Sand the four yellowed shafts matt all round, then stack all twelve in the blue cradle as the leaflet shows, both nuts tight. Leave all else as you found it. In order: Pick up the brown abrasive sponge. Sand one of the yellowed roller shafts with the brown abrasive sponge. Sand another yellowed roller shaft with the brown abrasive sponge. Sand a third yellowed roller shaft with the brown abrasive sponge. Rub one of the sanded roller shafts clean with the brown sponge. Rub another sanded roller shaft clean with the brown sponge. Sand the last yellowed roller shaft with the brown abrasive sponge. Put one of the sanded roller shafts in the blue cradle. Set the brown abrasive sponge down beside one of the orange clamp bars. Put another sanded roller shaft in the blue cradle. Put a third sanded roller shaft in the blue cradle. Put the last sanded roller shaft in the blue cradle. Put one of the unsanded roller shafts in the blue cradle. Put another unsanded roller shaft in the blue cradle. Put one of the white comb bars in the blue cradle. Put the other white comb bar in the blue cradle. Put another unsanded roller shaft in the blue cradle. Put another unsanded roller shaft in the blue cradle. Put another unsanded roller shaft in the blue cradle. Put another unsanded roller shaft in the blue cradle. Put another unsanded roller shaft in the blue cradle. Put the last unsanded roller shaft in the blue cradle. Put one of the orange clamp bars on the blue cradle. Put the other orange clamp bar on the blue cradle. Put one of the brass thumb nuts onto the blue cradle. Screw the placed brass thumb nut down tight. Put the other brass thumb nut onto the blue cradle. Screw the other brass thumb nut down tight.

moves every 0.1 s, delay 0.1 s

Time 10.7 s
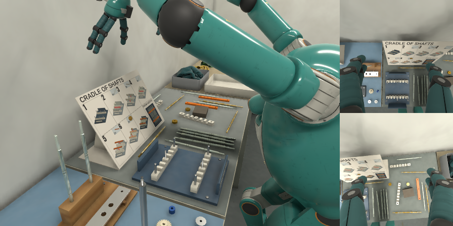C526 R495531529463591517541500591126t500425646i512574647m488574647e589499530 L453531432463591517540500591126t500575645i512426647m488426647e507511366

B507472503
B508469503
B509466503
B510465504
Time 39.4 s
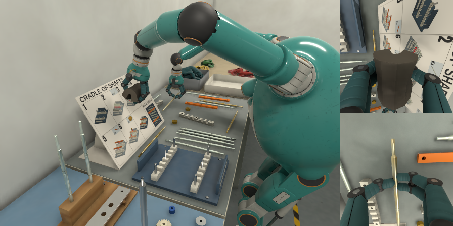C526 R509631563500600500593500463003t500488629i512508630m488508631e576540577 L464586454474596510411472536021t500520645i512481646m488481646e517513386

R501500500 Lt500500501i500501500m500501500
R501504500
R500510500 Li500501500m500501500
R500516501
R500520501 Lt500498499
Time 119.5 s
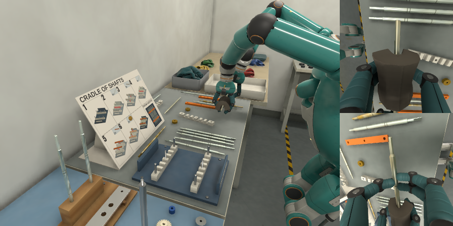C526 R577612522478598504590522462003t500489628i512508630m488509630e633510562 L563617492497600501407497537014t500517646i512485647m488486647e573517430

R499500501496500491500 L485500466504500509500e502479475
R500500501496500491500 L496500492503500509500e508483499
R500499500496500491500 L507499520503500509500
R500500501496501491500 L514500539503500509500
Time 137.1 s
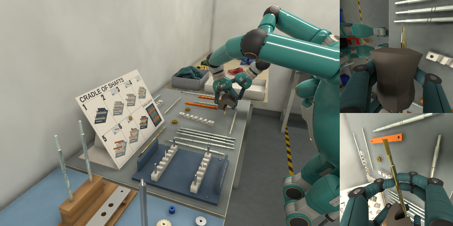C526 R577611522442580516574560469003t500490628i512508629m488512631e633515565 L571613495536592486414539534019t500519644i512482646m488483646e570532437

L501504499t500492498i500506499m500506499
L501503499t500493498i500506499m500505499
Lt500493498i500506498m500505498
L501502499t500492498i500506498m500506498
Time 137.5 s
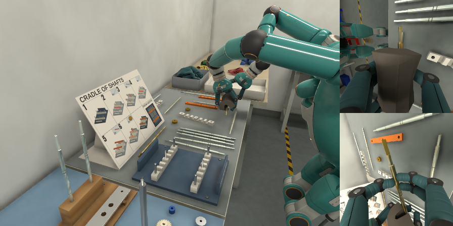C526 R577611522442580516574560469003t500490628i512508629m488512631e633515565 L572614495536592486414539534009t500514643i512487645m488488645e570532437

Lt500492498i500506498m500506498
Ri500489493m500481486 L501501500
Lt500497500i500503500m500502500
Lt500500501i500500501m500499501
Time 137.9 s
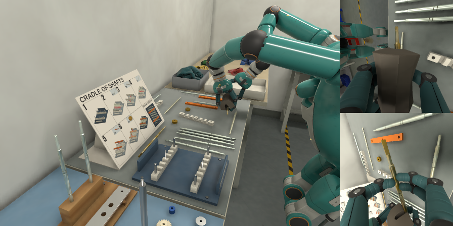C526 R577611522442580516574560469003t500490628i512508629m488512630e633515565 L572615495536592485414539534001t500509642i512490644m488492643e570532437

Lt500502502m500498502
L500500498500500499500t500502502i500498501m500497502
R500500500501501503500 L497500491499500497500t500502501i500499501
R500500500502501505500 L494500482498500495500
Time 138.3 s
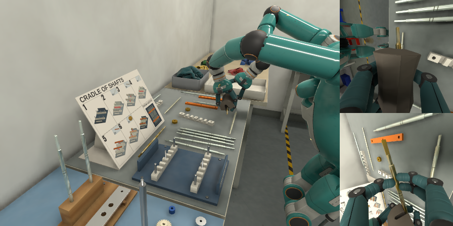C526 R577611522441579517573562470003t500490628i512508629m488512631e632515565 L572615493538591485415541534008t500514645i512487646m488489646e570533436

R500500500502501506500 L491500475497500494500
R500500500502501507500 L490500472497500493500t500499500i500501500
R500500500502501507500 L491500474497500493500t500499500
R500500500502501506500 L494500481498500494500
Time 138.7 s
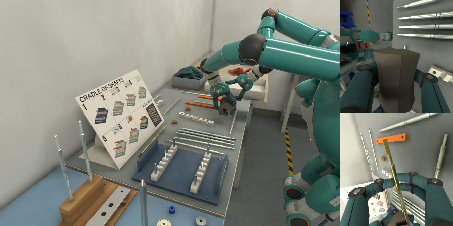C526 R576611522434573520567568471003t500490628i512508629m488512630e631517565 L568615483546587482419549532011t500515645i512486646m488488646e568535431

L502500502t500499500i500501500m500500501
L510500524499500499500
R501499501499500501500 L516499541e513506537
L519500546i500501500
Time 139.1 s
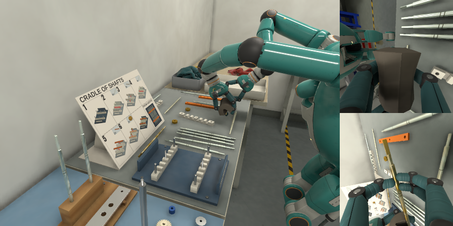C526 R577610522431570521564572473003t500490628i512508629m488512630e629519564 L571614489550585480421553531013t500516646i512486647m488487647e569538437

L519500543
R499499499499501500500 L514501533501500501500
R499500499498501496500 L502501506502500504500m500501499
R499500499496500492500 L490501479503500508500
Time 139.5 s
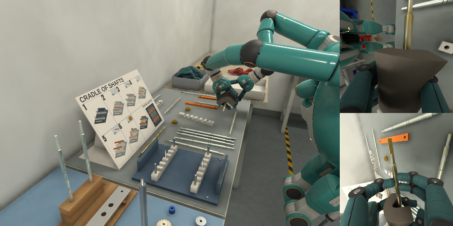C526 R577610522432570521564571472003t500490628i512508630m488510630e630519565 L576615503548585481421552532013t500516646i512486647m488486647e574541448

R499499500496500491500 L482500461504500509500
R500499500496500491500 L481500455504500509500
R500499500496500491500 L482500458504500509500e490476456
R500499500496500491500 L486500468504500509500e496477466
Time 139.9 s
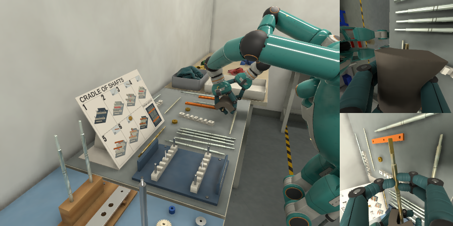C526 R577611522442580517573560468003t500490628i512509630m488510630e632516565 L569615486537592485415539534013t500516646i512486647m488486647e568532432

R500499501496500491500 L496500495504500509500e501485489
R500499501496500490500 L507501523503500509500
R499499501495500491500 L515500541503500510500
R499499501495500491500 L517500546504500510500
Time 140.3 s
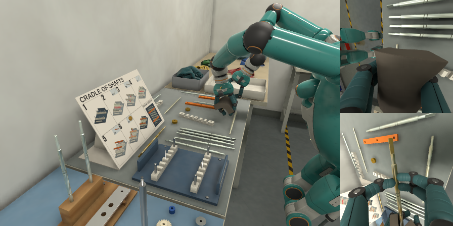C526 R577611522454588512581547465003t500490628i512509630m488510630e634512565 L568615488524597491410525536013t500516646i512485647m488486647e569525427

R499499501496500491500 L516500543504500509500
R499499500496500491500t500515490e499495494 L512500533504500509500
R499500500496500491500 L501500506504500509500
R499499500496500491500 L490501478504500510500
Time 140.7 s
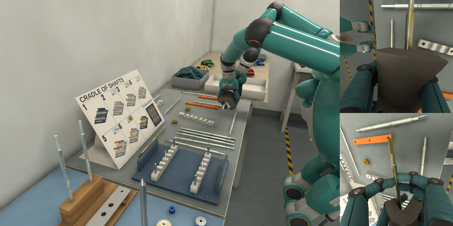C526 R577611522468595506587531463003t500490628i512509630m488510630e635509563 L573616503508600497408509537013t500516646i512485647m488486647e574522439

R499499500496500491500 L482500460504500510500e497476469
R499499500496500491500 L480500455504500509500e498476465
R500500500496501491500 L481499458504500509500
R500500500496500491500 L486500468504500509500
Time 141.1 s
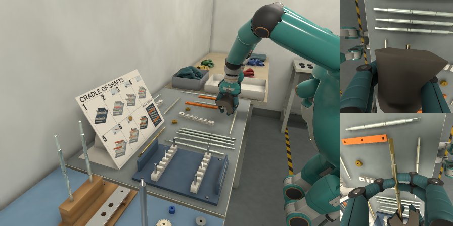C526 R577611522482598501591517462003t500490628i512509630m488510630e634512564 L565615485493600503407493537013t500516646i512485647m488486647e574512425

R500500501496500491500 L497500495503500509500
R500500501496500491500 L507500522503500509500
R500500501496500491500 L514500540503500509500
R499500501496500491500 L516499546503499509500
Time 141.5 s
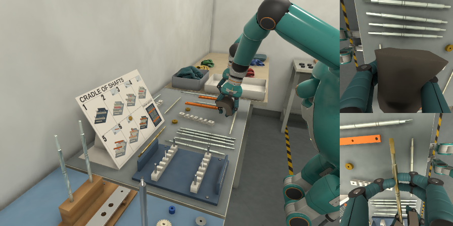C526 R577611522496600495592502461003t500490628i512509630m488510630e632516565 L566615491480598508409478536013t500516646i512485647m488486647e578508432

R499500500496500491500 L516499543504500510500
R499500500496500491500 L512499533504500510500
R500500500496501491500 L501499506504500509500
R500500500496501491500 L490499479504500509500e498492488
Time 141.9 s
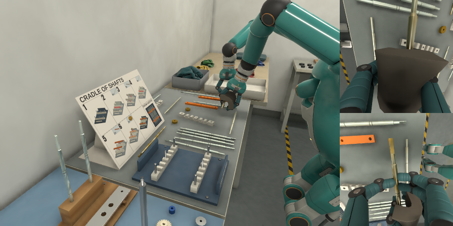C526 R577611522510599489591486462003t500490628i512509630m488510630e629521565 L570615504466593513413464535013t500516646i512485647m488486647e586506445

R499500500497500491500 L483499460504500509500e481498465
R498500500497500491500 L481500454504500509500e475504456
R499500500496500491500 L482499458504500510500e477506456
R500501501496500491500 L486499469504500510500e480511463
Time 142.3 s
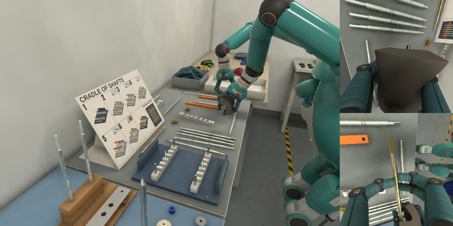C526 R577611522524596484589472463003t500490628i512509630m488510630e625526563 L562615486454587518419450532013t500516646i512485647m488486647e577507429

R500500501496501491500 L497499496504500510500e487517490
R500500500496501491500 L508499523504500510500e497515520
R500501501496500491500 L515500540503500509500
R500500501496500491500e490511490 L517499546503500509500e514511548
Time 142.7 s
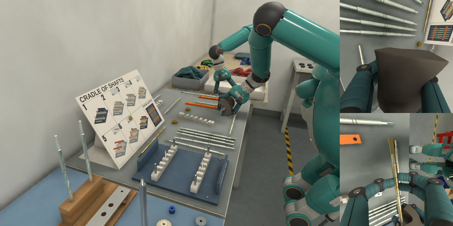C526 R578611522537591479584458465003t500490628i512509630m488510630e621532560 L564614493442578523427438529013t500516646i512485647m488486647e575514433

R499499500496501491500 L516498542504500510500e518511546
R500500499497501492500 L513499533504500509500e516509536
R500501500498500495500 L504501508
R499499500499500499500 L493500483
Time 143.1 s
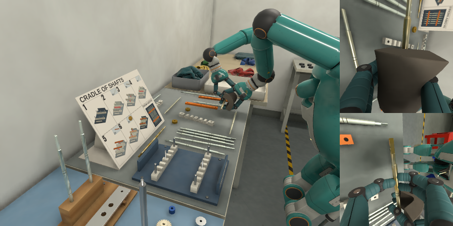C526 R578611522547585475578447467003t500490628i512509629m488510630e618536557 L568614505434570526435429526013t500516646i512485647m488486647e581517447

R499499499501500502500 L486499466500501499500
L484500459499501498500e486492465
R500499500500500502500 L482500455499500498500e487492461
R500500501500501502500 L482500454499500498500e484499452
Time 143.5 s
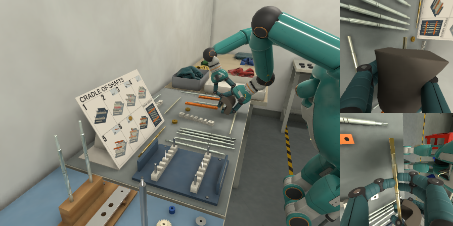C526 R578611522545586476579449467003t500490629i512509630m488510630e619535557 L561613489435572526433430527013t500516646i512485647m488486647e575514432

R500500501501501502500 L483501455499500498500e482505444
R500499500501500502500 L483500458499500498500e484511439
R500500500500500502500 L485501463e489512445
L488500471500499499500e494511454
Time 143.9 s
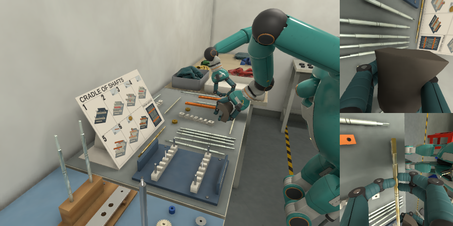C526 R578611522542588477581452466003t500489629i512509630m488509630e620533558 L554614470438574525431433528013t500516646i512485647m488486647e569518408

R500499501500500501500 L494499484e497507471
L498499495
L500501500499500500500
hold
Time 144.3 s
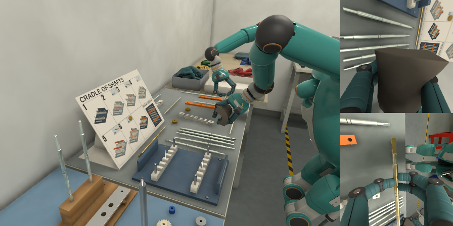C526 R578611522542588477581453465003t500489629i512509630m488509630e620533558 L553614466438574525431433527013t500516646i512485647m488486647e568520401

hold
hold
R500495505501500502500 L500501506495505499500
R499489514503501505500 L501503515489511497500
